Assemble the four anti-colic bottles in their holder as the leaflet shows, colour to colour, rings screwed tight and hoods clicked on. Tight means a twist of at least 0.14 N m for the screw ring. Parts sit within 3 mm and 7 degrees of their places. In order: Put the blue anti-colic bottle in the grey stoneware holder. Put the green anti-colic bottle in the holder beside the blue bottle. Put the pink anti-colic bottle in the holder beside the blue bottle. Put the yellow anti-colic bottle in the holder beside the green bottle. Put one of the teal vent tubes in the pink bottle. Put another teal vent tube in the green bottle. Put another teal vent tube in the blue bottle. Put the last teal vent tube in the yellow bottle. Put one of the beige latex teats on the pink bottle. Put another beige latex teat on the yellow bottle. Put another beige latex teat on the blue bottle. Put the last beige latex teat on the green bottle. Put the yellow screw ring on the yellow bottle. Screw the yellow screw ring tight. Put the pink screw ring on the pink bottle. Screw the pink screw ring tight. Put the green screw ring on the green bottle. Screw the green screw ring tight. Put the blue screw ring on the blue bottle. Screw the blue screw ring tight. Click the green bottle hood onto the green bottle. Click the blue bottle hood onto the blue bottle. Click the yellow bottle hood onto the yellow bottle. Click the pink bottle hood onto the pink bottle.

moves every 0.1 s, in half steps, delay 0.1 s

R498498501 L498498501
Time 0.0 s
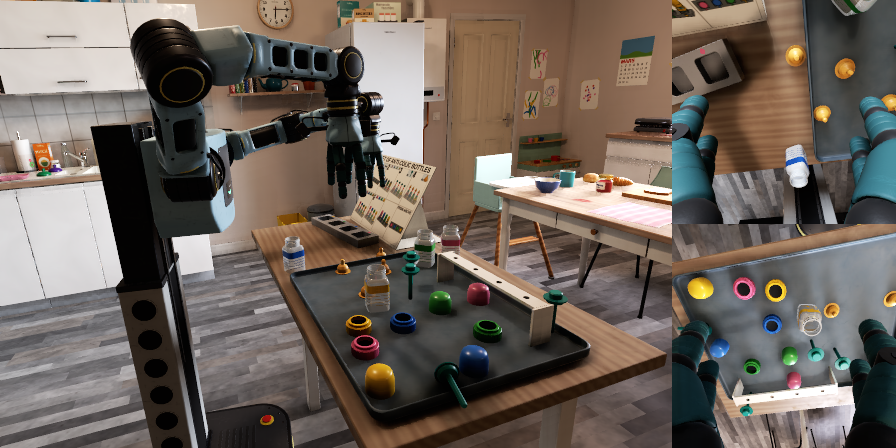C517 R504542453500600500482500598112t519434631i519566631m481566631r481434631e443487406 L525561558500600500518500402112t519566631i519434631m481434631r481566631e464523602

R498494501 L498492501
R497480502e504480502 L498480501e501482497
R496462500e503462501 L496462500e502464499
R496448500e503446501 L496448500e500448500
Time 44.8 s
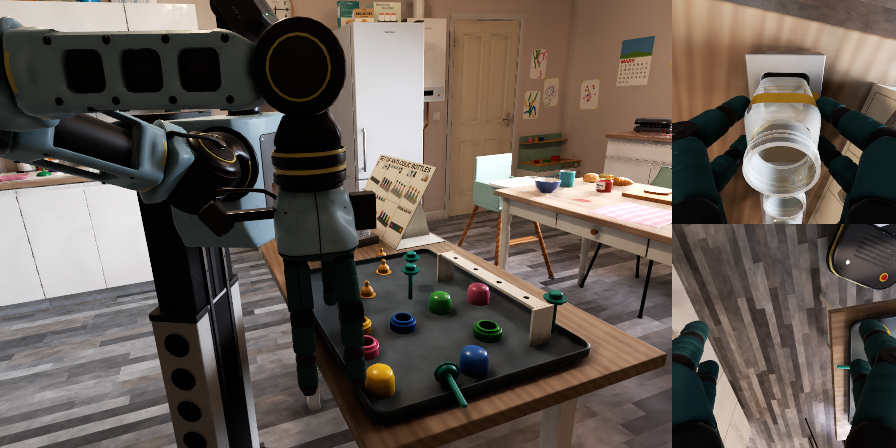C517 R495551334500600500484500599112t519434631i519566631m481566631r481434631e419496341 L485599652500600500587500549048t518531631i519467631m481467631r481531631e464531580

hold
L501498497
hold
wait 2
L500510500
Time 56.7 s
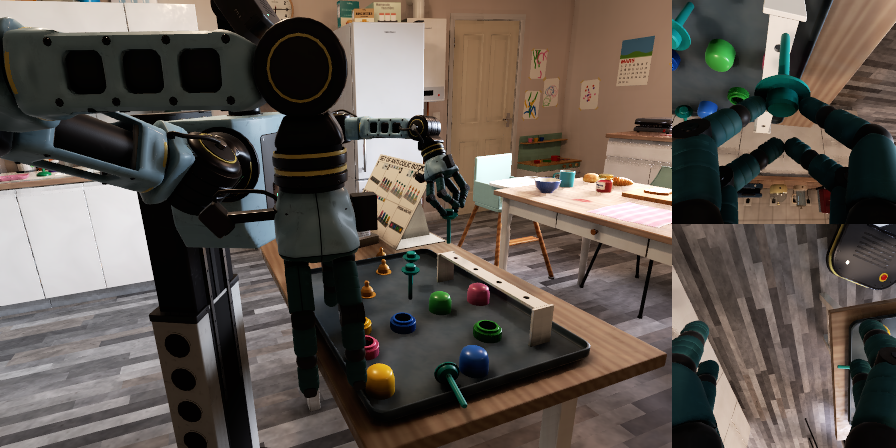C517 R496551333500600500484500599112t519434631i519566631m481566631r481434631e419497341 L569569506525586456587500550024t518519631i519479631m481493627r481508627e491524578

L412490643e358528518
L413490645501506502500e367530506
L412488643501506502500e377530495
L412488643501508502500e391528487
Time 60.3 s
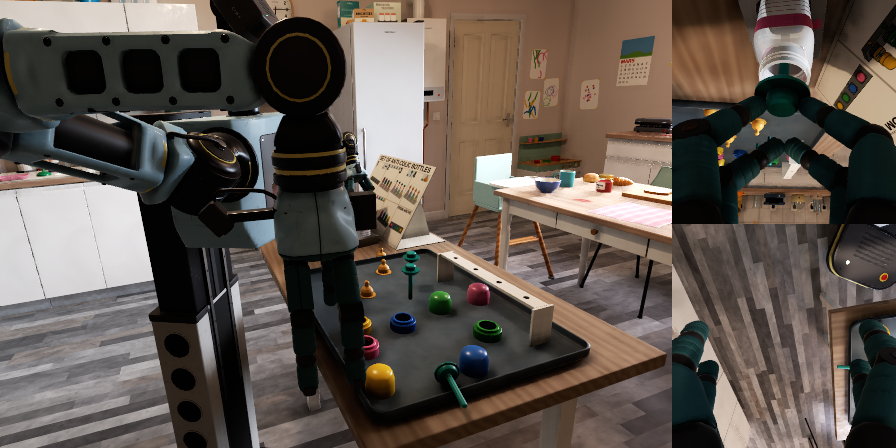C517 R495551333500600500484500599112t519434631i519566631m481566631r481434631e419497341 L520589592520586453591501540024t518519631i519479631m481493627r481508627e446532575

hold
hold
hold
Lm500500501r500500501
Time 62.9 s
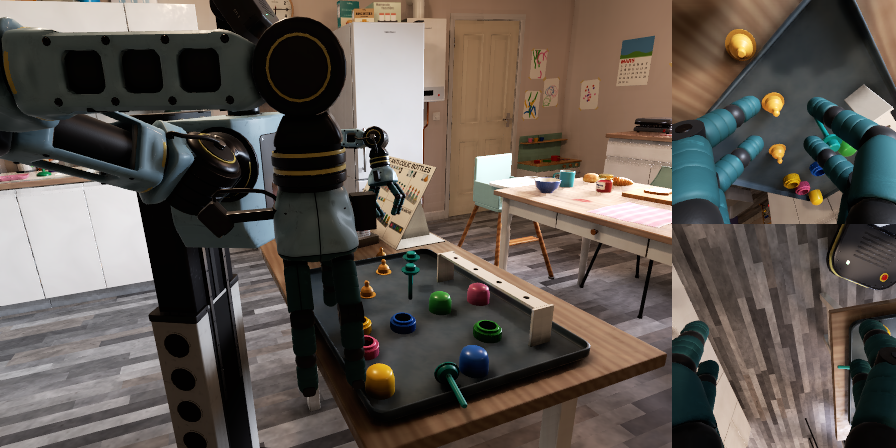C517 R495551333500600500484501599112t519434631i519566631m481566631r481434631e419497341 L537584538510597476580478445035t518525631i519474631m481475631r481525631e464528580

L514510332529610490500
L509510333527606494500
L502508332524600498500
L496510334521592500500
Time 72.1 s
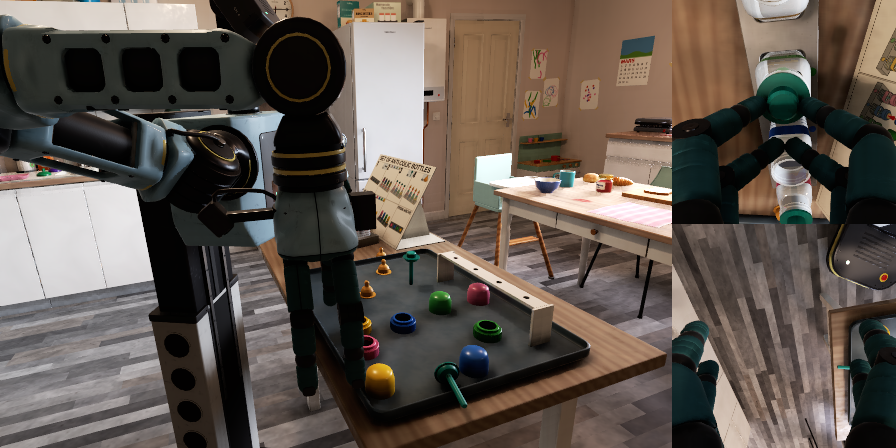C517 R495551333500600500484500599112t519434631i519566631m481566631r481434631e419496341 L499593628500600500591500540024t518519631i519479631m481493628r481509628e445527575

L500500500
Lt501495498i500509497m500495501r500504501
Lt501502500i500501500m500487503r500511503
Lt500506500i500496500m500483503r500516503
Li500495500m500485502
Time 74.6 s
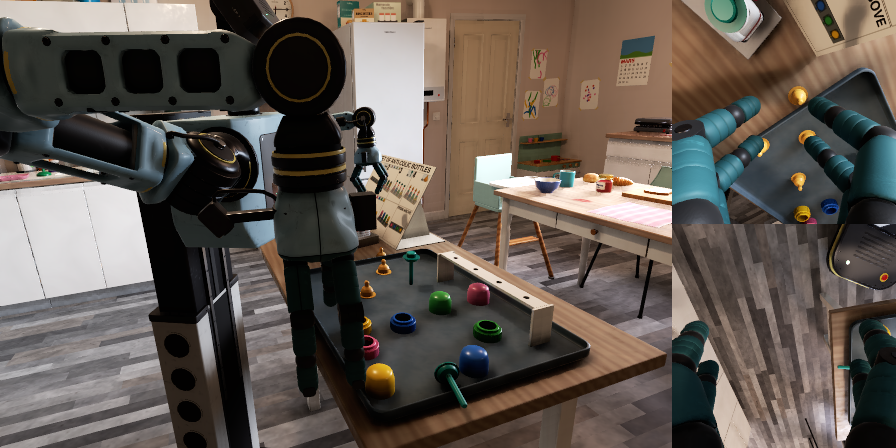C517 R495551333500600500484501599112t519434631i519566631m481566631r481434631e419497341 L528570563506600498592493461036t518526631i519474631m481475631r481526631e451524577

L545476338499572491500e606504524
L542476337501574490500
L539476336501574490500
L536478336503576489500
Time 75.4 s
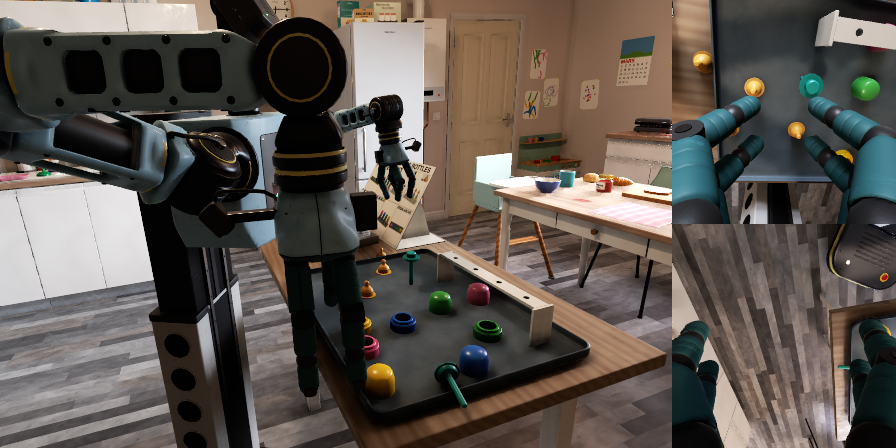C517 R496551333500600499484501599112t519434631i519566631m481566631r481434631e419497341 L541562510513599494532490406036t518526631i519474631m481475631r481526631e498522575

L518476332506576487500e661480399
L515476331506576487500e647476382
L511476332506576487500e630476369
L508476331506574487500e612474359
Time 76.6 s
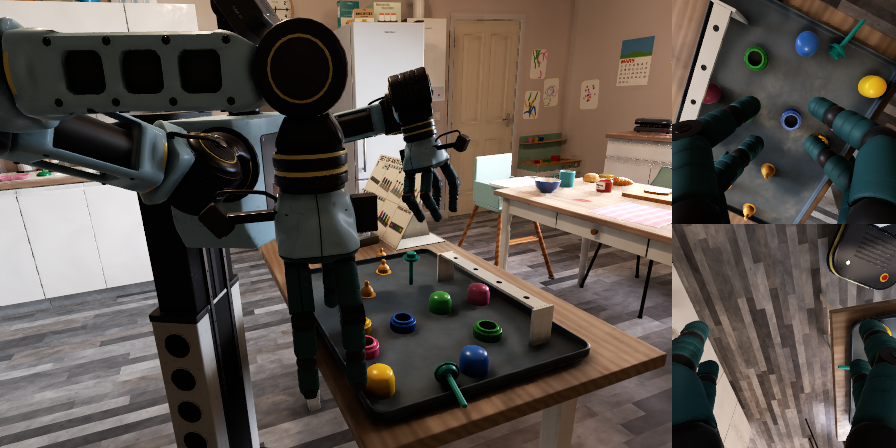C517 R496552333500600500484500599112t519434631i519566631m481566631r481434631e419496341 L545553428522597490423510437036t518526631i519474631m481475631r481526631e540512506

L489586389508554486500
L491618429507550489500
L495644464507548489500
L497658488507546489500
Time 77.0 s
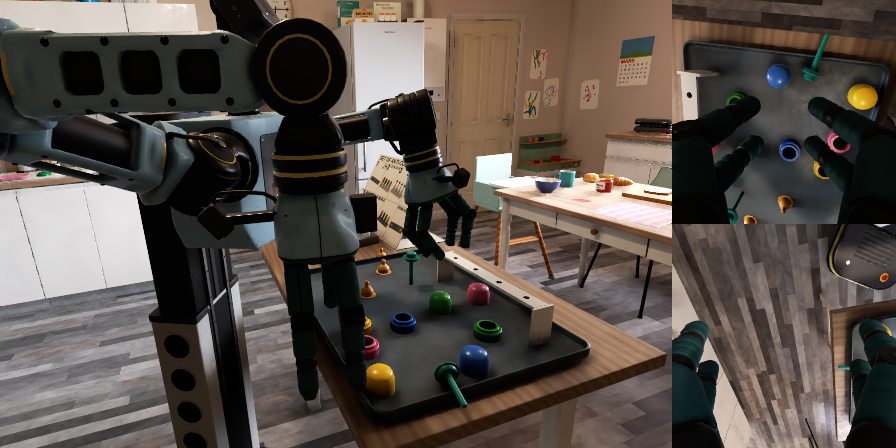C517 R495552333500600500484500599112t519434631i519566631m481566631r481434631e419496341 L544568410524596489409518463036t518526631i519474631m481475631r481526631e538518492

L496662498506542490500
L497658502507538492500
L497634502503528494500
L498602504501518495500
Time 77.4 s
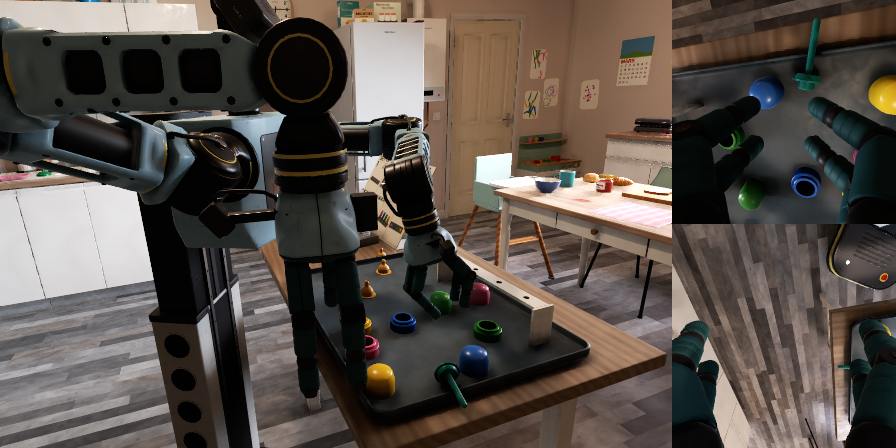C517 R496551333500600500484500599112t519434631i519566631m481566631r481434631e419496342 L544593409526596487404524485036t518526631i519474631m481475631r481526631e538529491

L498562504
hold
hold
hold
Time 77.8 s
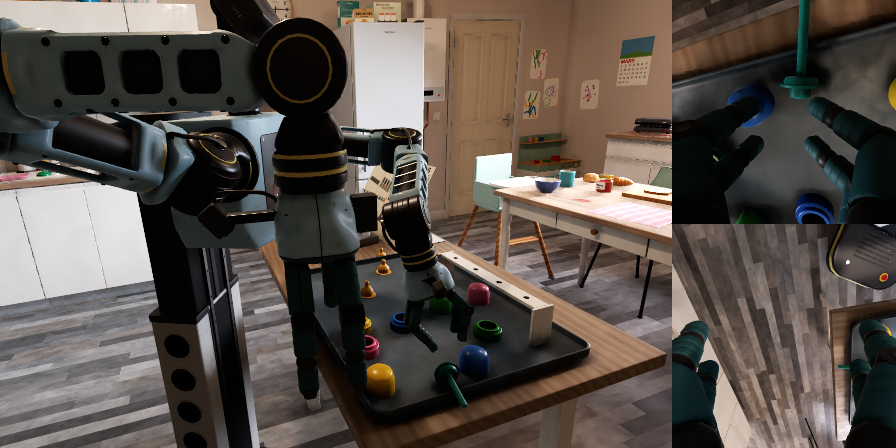C517 R496551333500600500484500599112t519434631i519566631m481566631r481434631e419496342 L544604409527595486404526490036t518526631i519474631m481475631r481526631e537532490

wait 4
L498500504
L496500505
hold
L498498504
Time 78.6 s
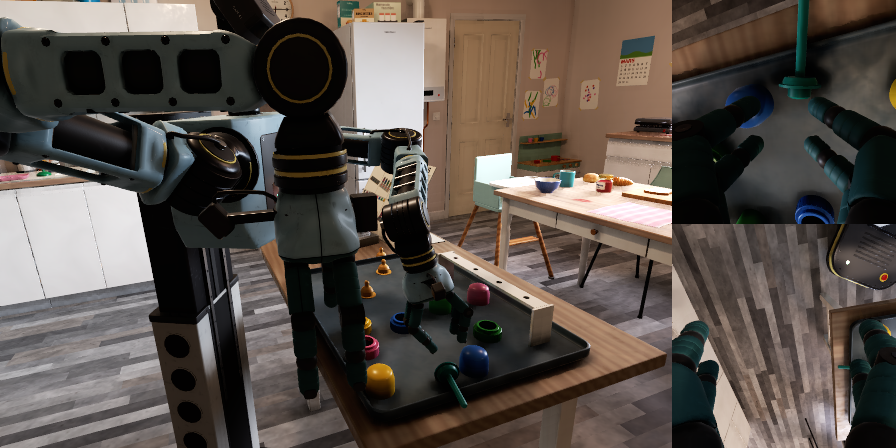C517 R496552333500600500484500599112t519434631i519566631m481566631r481434631e419496341 L543604409527595486404526491036t518526631i519474631m481475631r481526631e537532491

hold
L499498503
hold
L499510503
L497530502503502501500
L497548502
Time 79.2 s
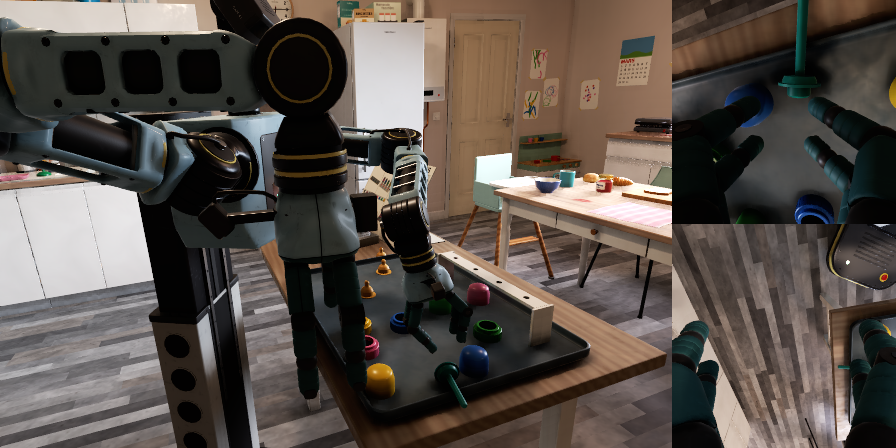C517 R496552333500600500484500599112t519434631i519566631m481566631r481434631e419496341 L543605409527595486404526491036t518526631i519474631m481475631r481526631e537533490

L497558502
L499554503
L498546504
L498532504
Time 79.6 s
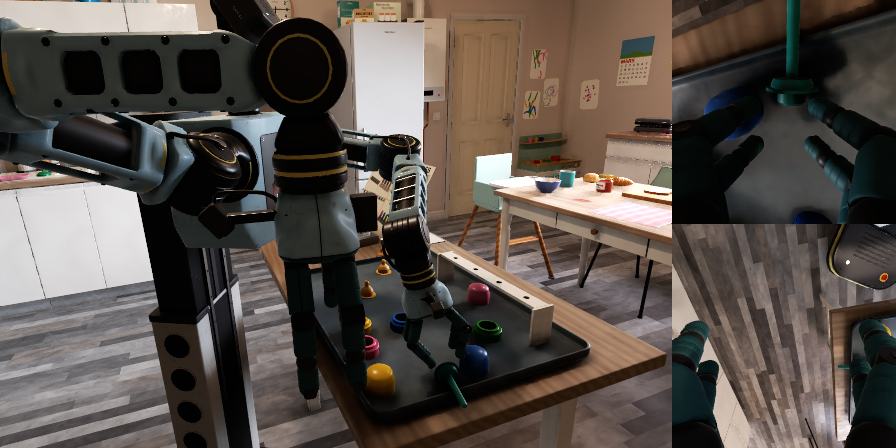C517 R496552333500600500484500599112t519434631i519566631m481566631r481434631e419496341 L543614409527596487404526492036t518526631i519474631m481475631r481526631e536537489

hold
hold
hold
L498500501t500489500i500511500m500511500r500489500
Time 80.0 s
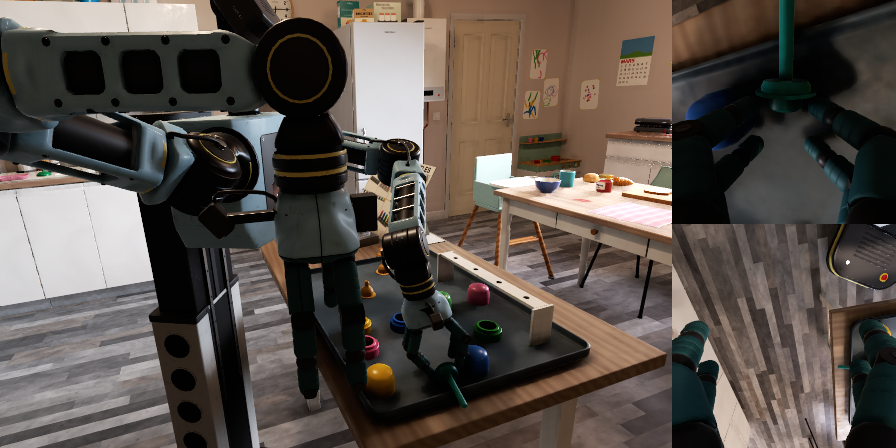C517 R496552333500600500484500599112t519434631i519566631m481566631r481434631e419496341 L543617409527595487404526492036t518526631i519474631m481475631r481526631e536539488

hold
Lt500499500i500502500m500502500r500498500
Lt500498499i500506498m500505498r500495498
Lt500494498i500511496m500509497r500491497
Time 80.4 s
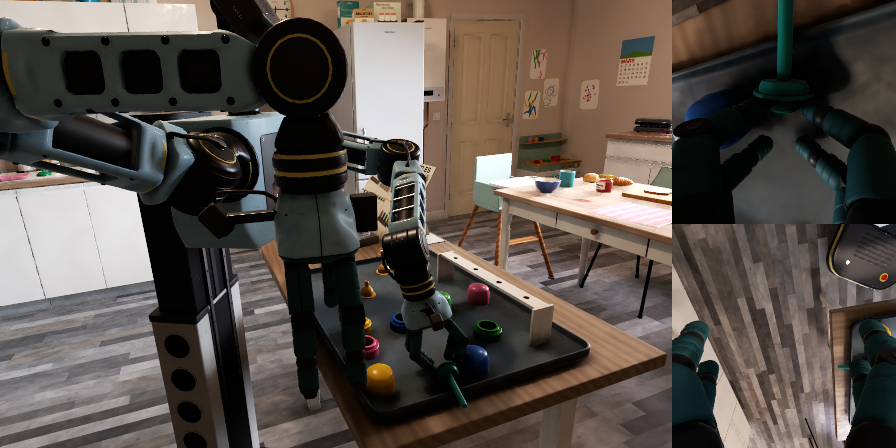C517 R496552333500600500484500599112t519434631i519566631m481566631r481434631e419496341 L543617409527595487404526492024t518520631i519480631m481482631r481518631e535539488

Lt500492497i500512496m500511496r500489496
Lt500493498
Lt500493498i500511497r500496499
Lm500502500
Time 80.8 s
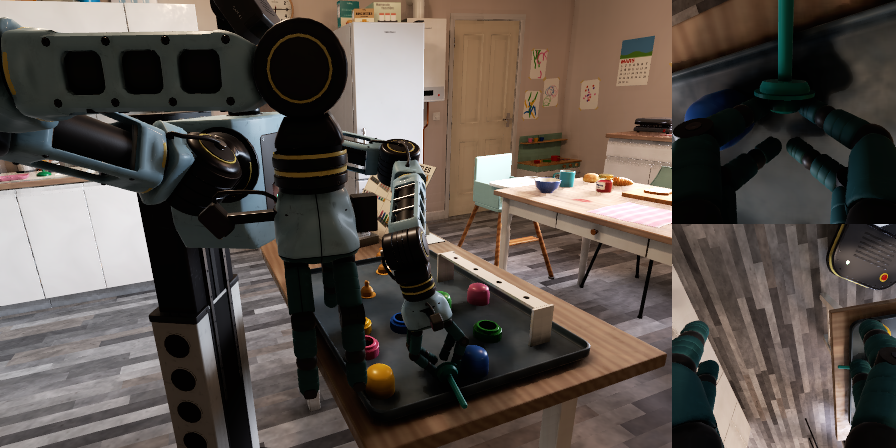C517 R496552333500600500484500599112t519434631i519566631m481566631r481434631e419496341 L543617409527595487404526492020t518518630i519482630m481492627r481509627e535539488

hold
hold
L500474504
L502448515500498500500
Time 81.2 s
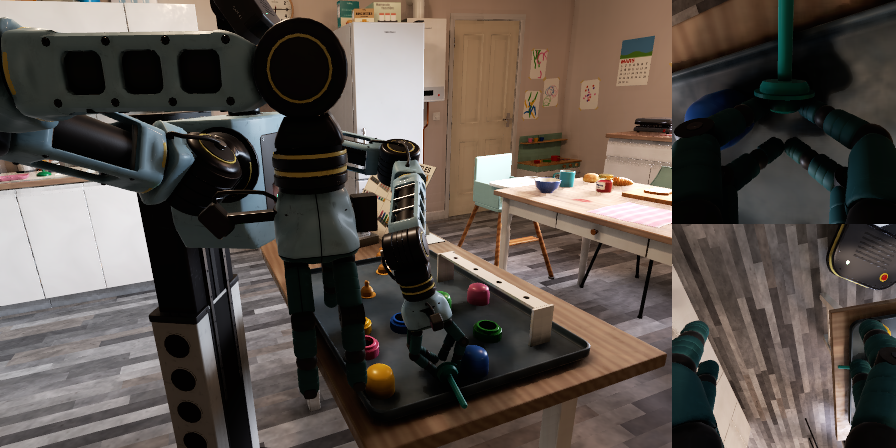C517 R496552333500600500484500599112t519434631i519566631m481566631r481434631e419496341 L543617409527595487404526492020t518518630i519482631m481493628r481508628e536538489

L513430550500490500500
L522428589500480500500
L534434626500470500500
L538444649501462502500
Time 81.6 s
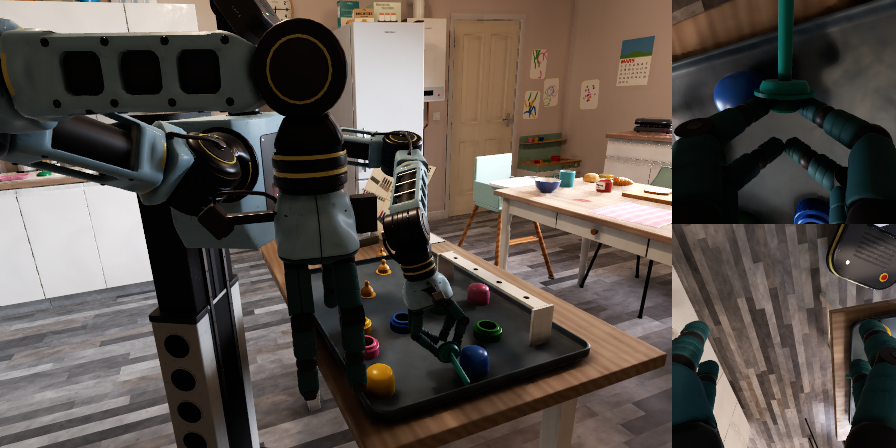C517 R496552333500600500484500599112t519434631i519566631m481566631r481434631e419496341 L546607418528595488405526485020t518518630i519482631m481493628r481508628e540531500

L542450660501456502500
L543452665503454501500
L542452663503456501500
L539456658503460501500
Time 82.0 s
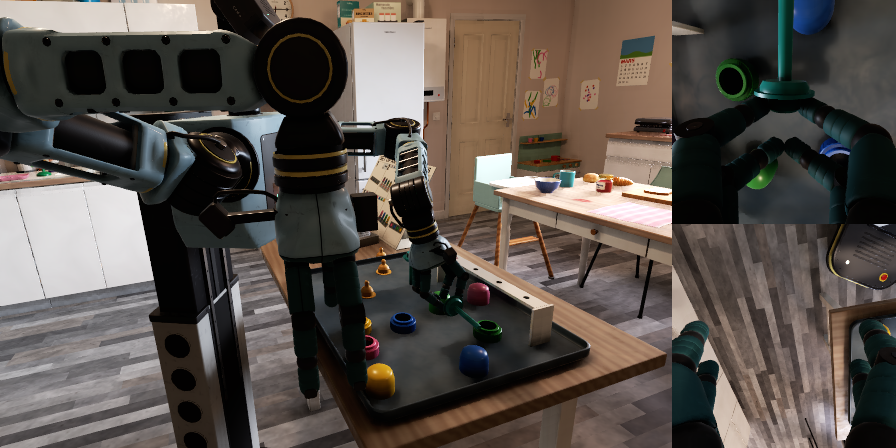C517 R496552333500600500484500599112t519434631i519566631m481566631r481434631e419496342 L553598443529595495410526464020t518518630i519482631m481493628r481508628e540526523

L532462634503468501500
L526470605503476501500
L515482565
hold
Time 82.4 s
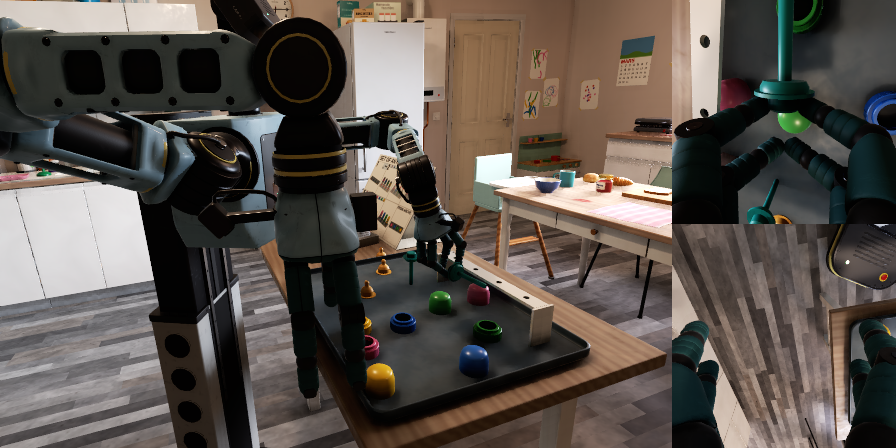C517 R496551333500600500484500599112t519434631i519566631m481566631r481434631e419496341 L559592464530595500418526449020t518518630i519482631m481493628r481508628e535523539

hold
hold
hold
hold
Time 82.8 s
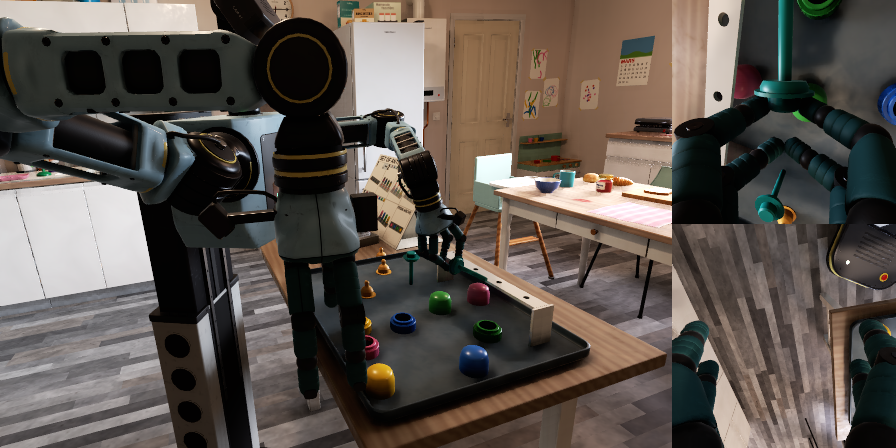C517 R496552333500600500484500599112t519434631i519566631m481566631r481434631e419496341 L559592466529596501419526448020t518518630i519482631m481493628r481508628e535522540

B500498503
B500492513
B500484528
B500476542
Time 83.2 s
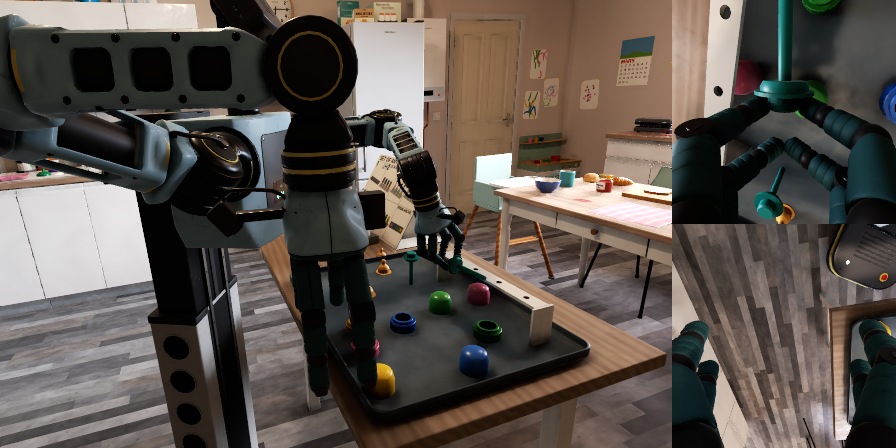C517 R500551333500600499480501598112t519434631i519566631m481566631r481434631e423496337 L558592468529596502421526444020t518518630i519482631m481493628r481508628e531522540

B500470553
Li500512496 B500465562
B501461569
B501458572
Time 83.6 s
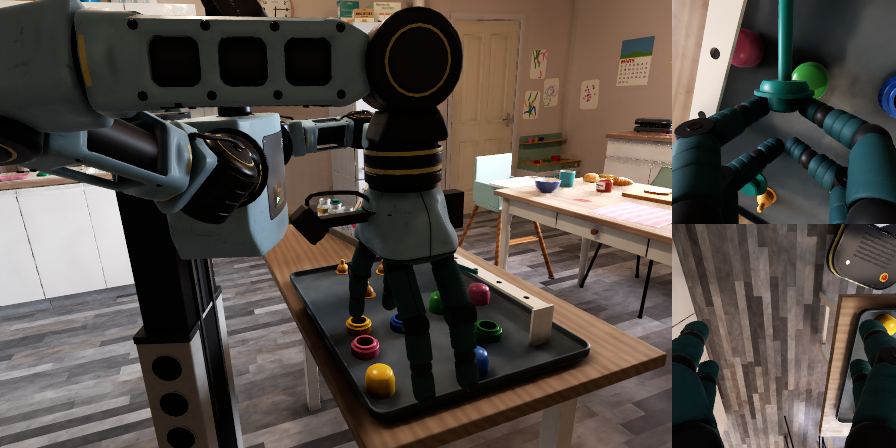C517 R519551330500600500462500593112t519434631i519566631m481566631r481434631e443496321 L552592473528596508432526431020t518518630i519482631m481493628r481508628e512522540

B501459572
B501461569
B501464563
B501469554
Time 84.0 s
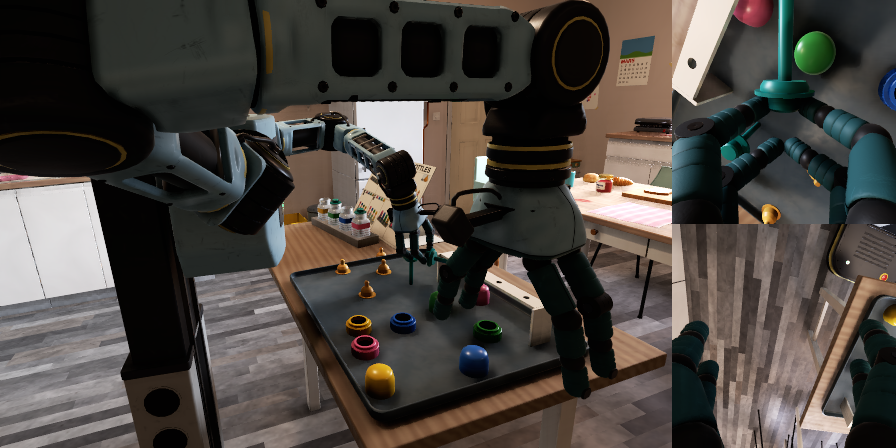C517 R543552330500600500444500583112t519434631i519566631m481566631r481434631e470497306 L545592478526596514448526419020t518518630i519482631m481493628r481508628e492522535

B500476542
B500484528
B500492514
hold
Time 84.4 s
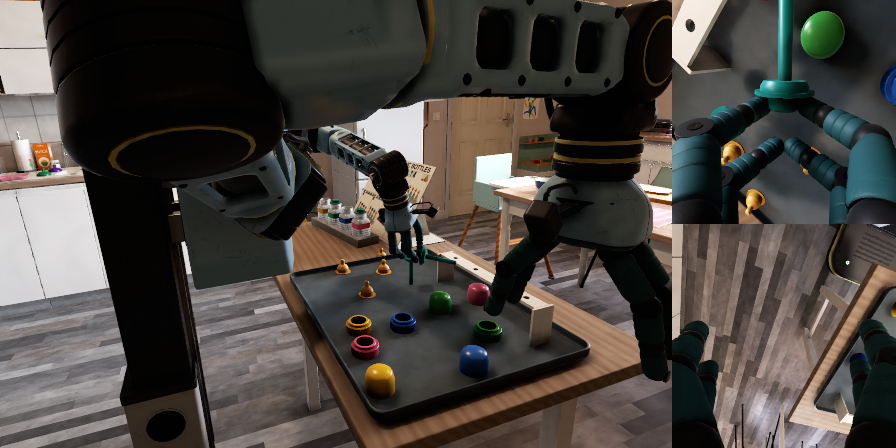C517 R553552333500600500437500577112t519434631i519566631m481566631r481434631e482496302 L541592480525596516456526414020t518518630i519482631m481493628r481508628e483522532

hold
hold
hold
L495482515502486503500
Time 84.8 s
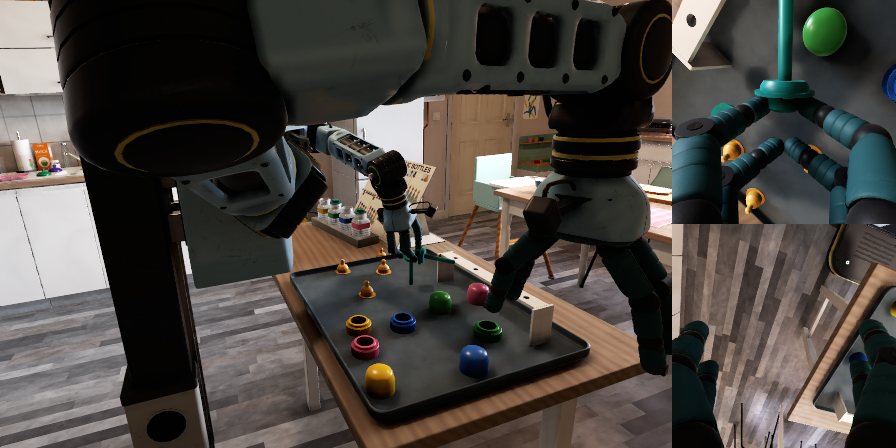C517 R552551333500600500437500577112t519434631i519566631m481566631r481434631e482496302 L541592480525596516456526414020t518518630i519482631m481493628r481508628e483522532

L490466538503472510500
L480460577502446520500
L473462608503426529500
L468468625499410535500
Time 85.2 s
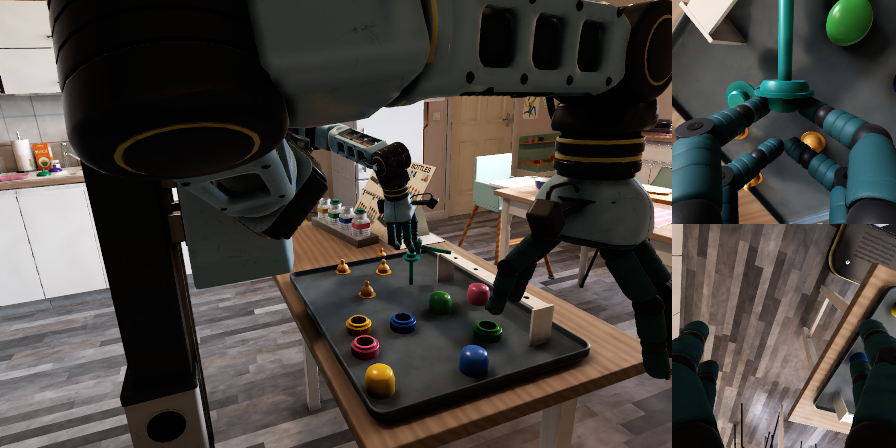C517 R552552333500600500437500577112t519434631i519566631m481566631r481434631e482496302 L539587490512597522476524406020t518518630i519482631m481493628r481508628e480520534

L469470629497404539500
L470472624493400539500
L472474618489400537500
L471476614483398535500
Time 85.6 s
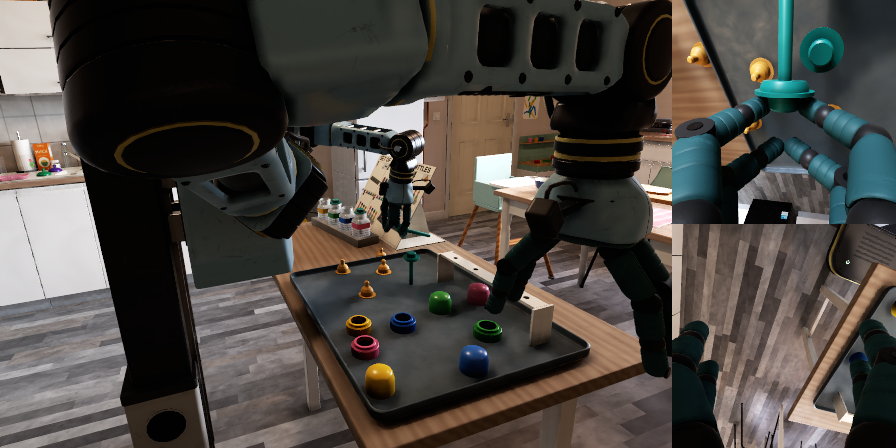C517 R553552333500600500437500577112t519434631i519566631m481566631r481434631e482496302 L534582510480597515524520405020t518518630i519482631m481493628r481508628e476520536

L470478612480398533500
L471480609475398528500
L470480608472400523500e483508510
L471480605469402518500e478510510
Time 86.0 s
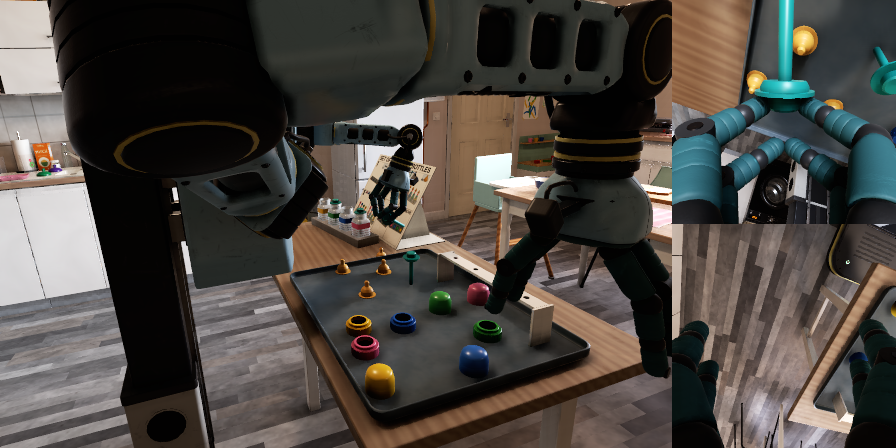C517 R553551333500600500437500577112t519434631i519566631m481566631r481434631e482496302 L529579528463591484570517431020t518518630i519482631m481493628r481508628e473522538

L470480603467402515500e477512509
L469482601464400509500e477518511
L468482600464400505500e475518512
L467482598462400499500
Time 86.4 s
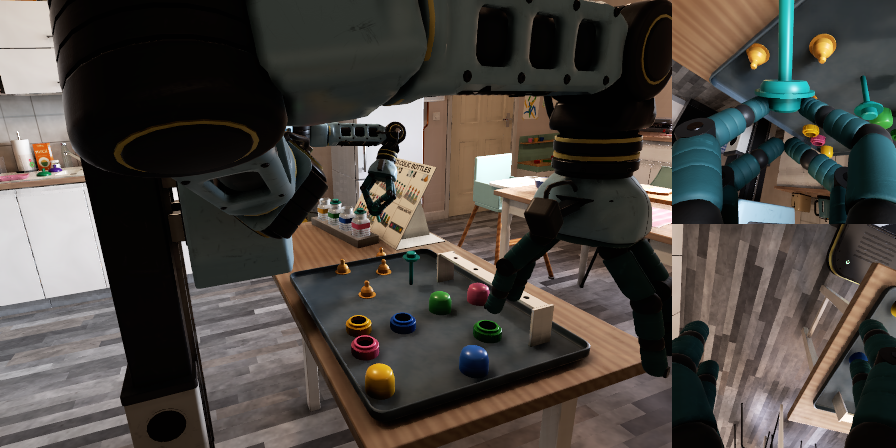C517 R552551333500600500437500577112t519434631i519566631m481566631r481434631e482496302 L525575544476582448596513476020t518518630i519482631m481493628r481508628e469524540

L465482599464402493500
L464482597463402489500
L464482597466400485500
L464482597467400480500
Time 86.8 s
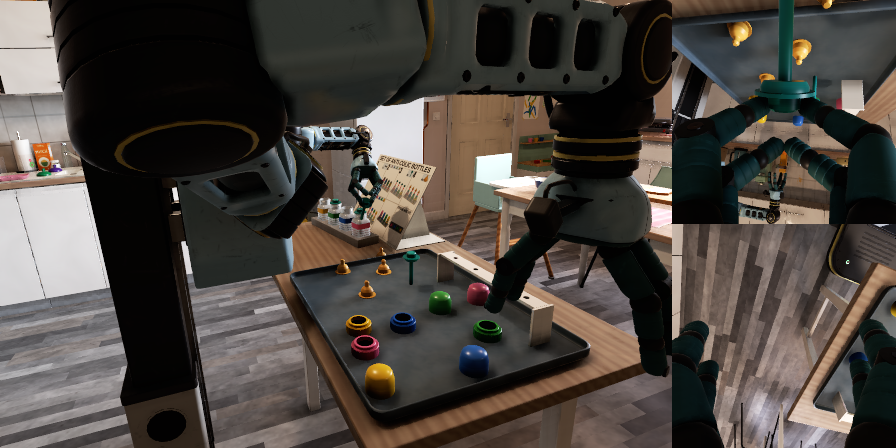C517 R552551333500600500437500577112t519434631i519566631m481566631r481434631e482497302 L521572559515569429595509529020t518518630i519482631m481493628r481508628e461528542

L462480598472400475500
L460478599476400470500
L462478601479400468500
L463476603483398466500
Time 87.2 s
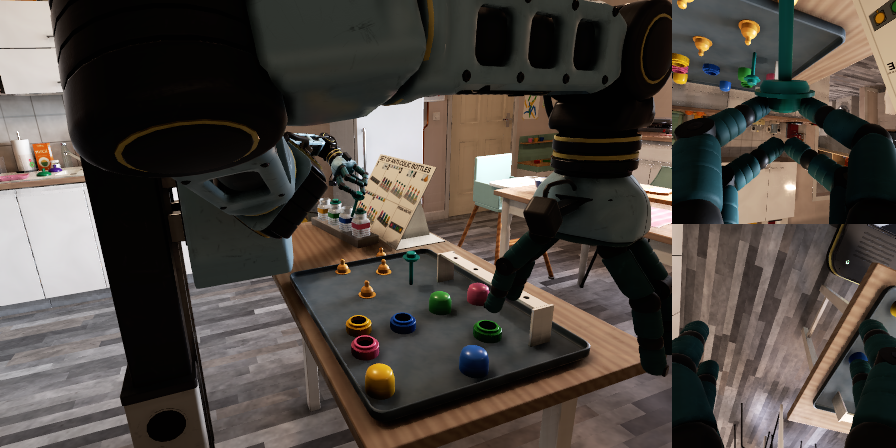C517 R552551333500600500437500577112t519434631i519566631m481566631r481434631e482497302 L517569576562552442566505575020t518518630i519482631m481493628r481508628e441529545

L462476605488398463500
L460474611493398460500
L459474616497400460500
L458480619501406465500
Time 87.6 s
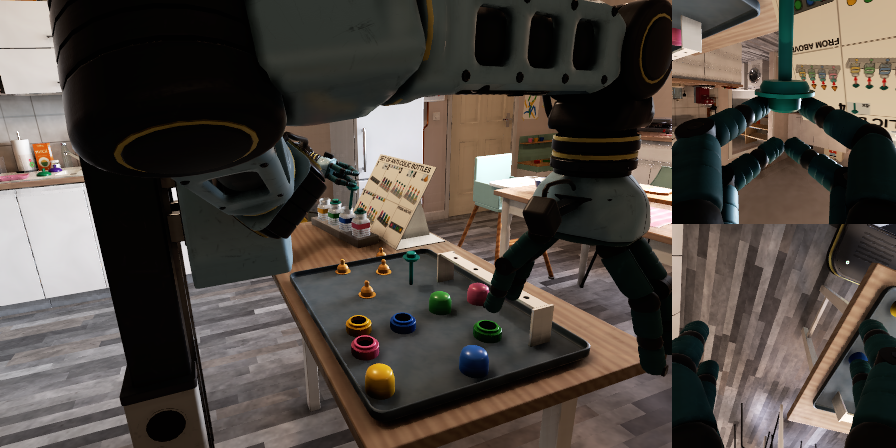C517 R552551333500600500437500577112t519434631i519566631m481566631r481434631e482497302 L512564595593532484517501599020t518518630i519482631m481493628r481508628e422525542

L462490614504416470500
L470512587504438479500
L481530555505460488500
L491530524
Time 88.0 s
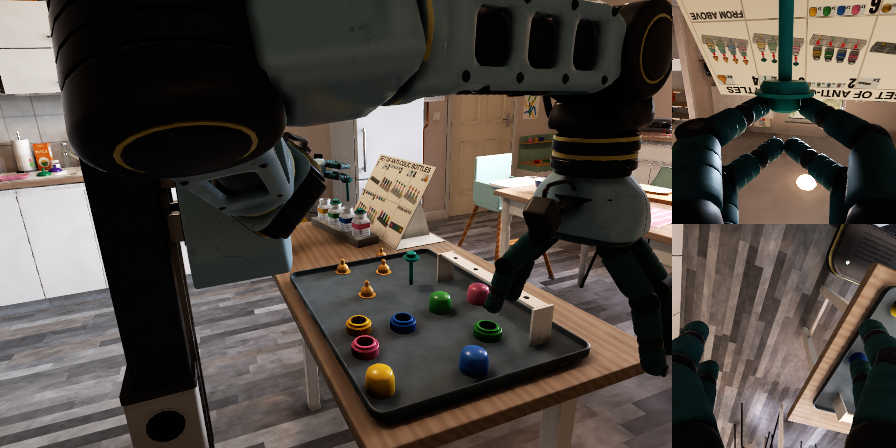C517 R552551333500600500437500577112t519434631i519566631m481566631r481434631e482497302 L507564612596518521478500598020t518518630i519482631m481493628r481508628e418524540

hold
hold
hold
hold
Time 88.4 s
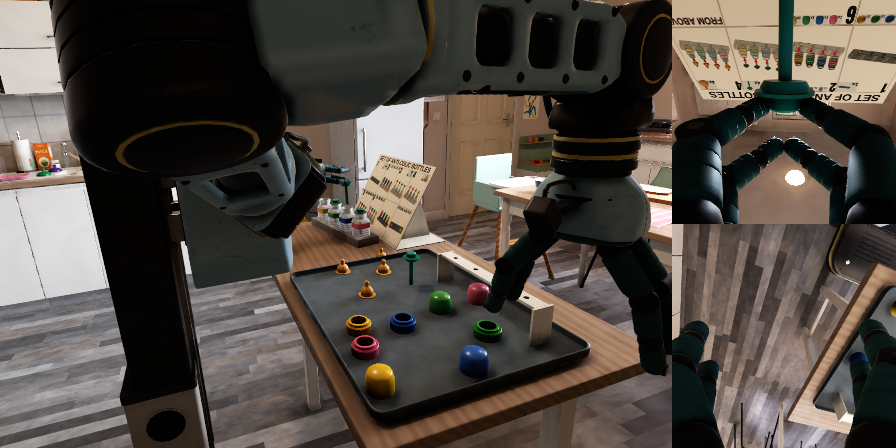C517 R552551333500600500437500577112t519434631i519566631m481566631r481434631e482497302 L506567614595518525475500597020t518518630i519482631m481493628r481508628e418525540

hold
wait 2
L501498495
hold
hold
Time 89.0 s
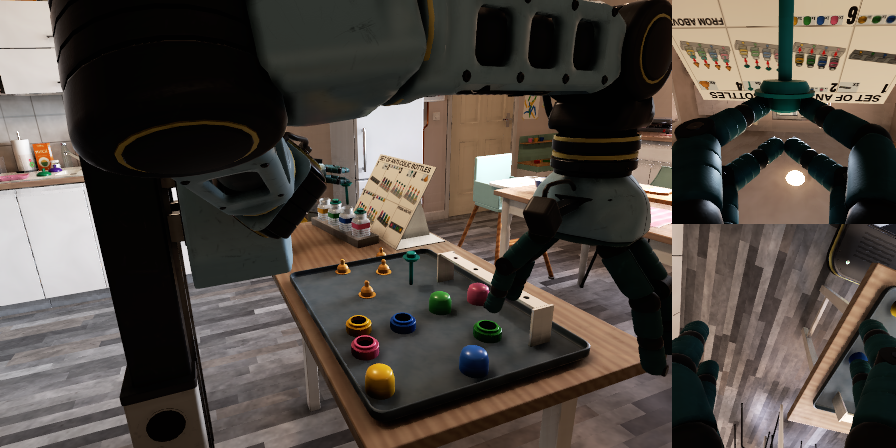C517 R552551333500600500437500577112t519434631i519566631m481566631r481434631e482497302 L507567613595518525475500597020t518518630i519482631m481493628r481508628e418525540

hold
hold
L497520499498500501500
L497542502498500504500
L497570502
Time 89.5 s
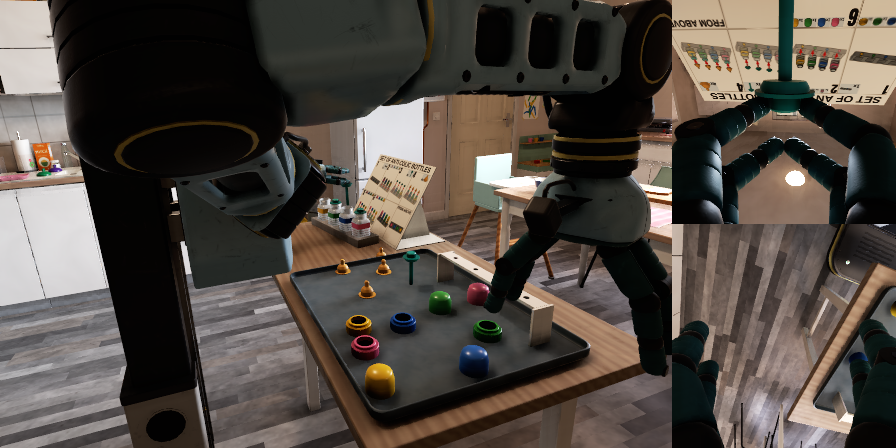C517 R552551333500600500437500577112t519434631i519566631m481566631r481434631e482497302 L507569613595518525475500597020t518518630i519482631m481493628r481508628e419526541

L497588502
L499590498498500501500
L499580498t500494499i500513495
L499560498
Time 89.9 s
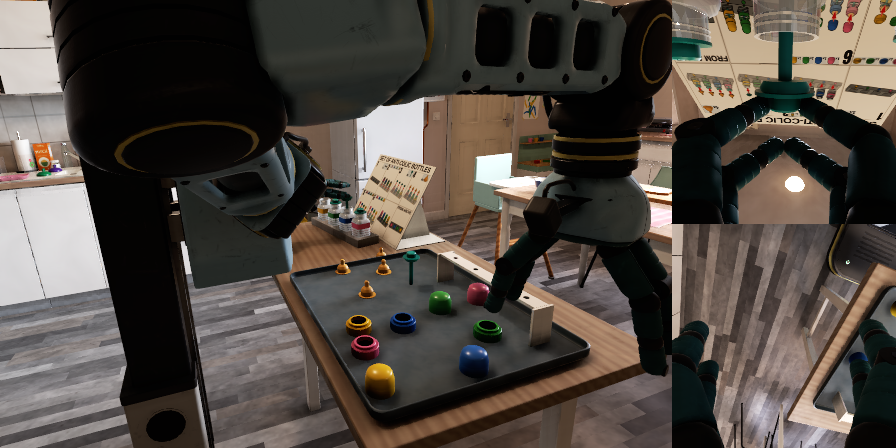C517 R552551333500600500437500577112t519434631i519566631m481566631r481434631e482497302 L507583614595519524475501597020t518518631i519482631m481493628r481508628e427530543

L499542498
L499524498
hold
hold
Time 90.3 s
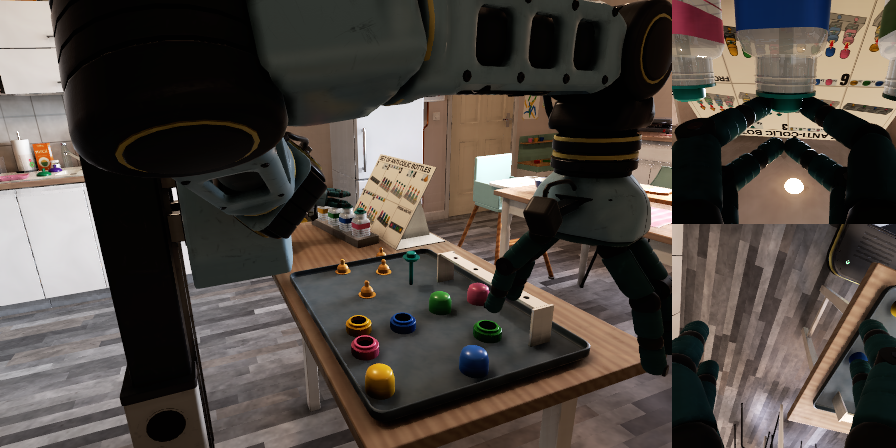C517 R552551333500600500437500577112t519434631i519566631m481566631r481434631e482497302 L507589614595519524475501597020t518519631i519483630m481493628r481508628e430533543

hold
Lt500494498i500508497
Lt500498499i500503499
Lt500501500i500499500m500499500r500501500
Lt500503500i500497500m500497500r500503500
Lt500505500i500495500m500494500r500506500
Lt500508500i500491500m500486502r500513502
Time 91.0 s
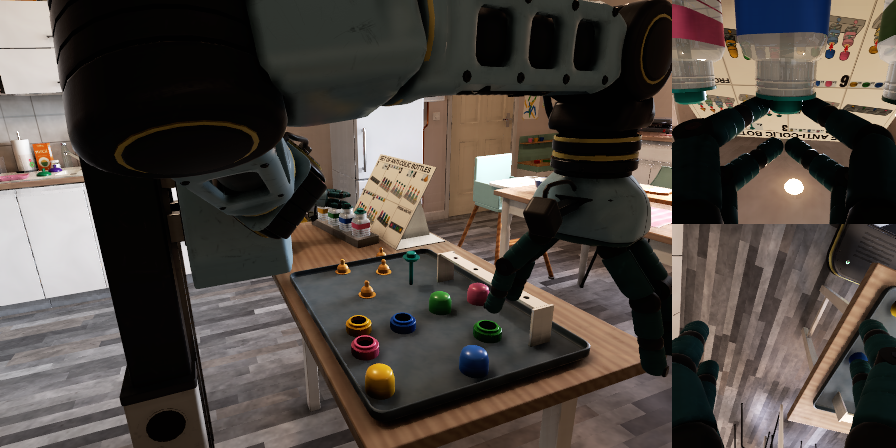C517 R552551333500600500437500577112t519434631i519566631m481566631r481434631e482497302 L507589614595520524475501597026t518522631i519480631m481490628r481510628e430533543

Lt500504500i500494501m500486503r500513503
Lm500488503r500511503
L498494497i500499500r500507502
L498474497m500496501
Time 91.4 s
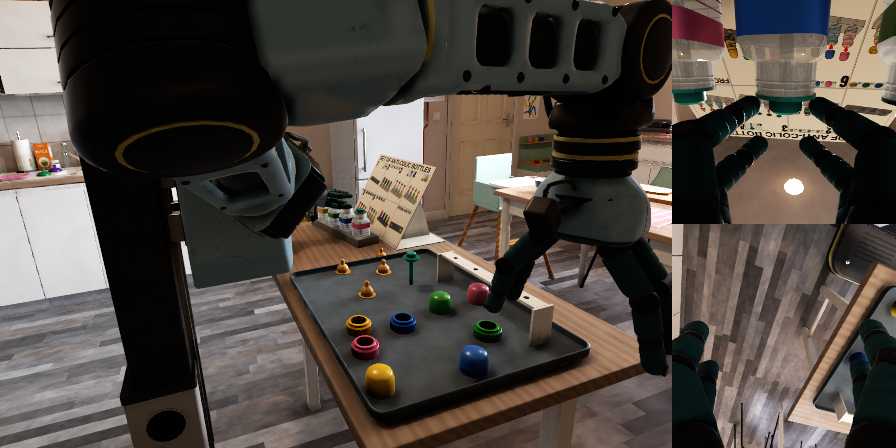C517 R552551333500600500437500577112t519434631i519566631m481566631r481434631e482497302 L507589614595520524475501597036t518526631i519474631m481477631r481523631e430533543

L499452494501500502500
L508444470503500505500
L518448439505502513500
L530464397514506524500
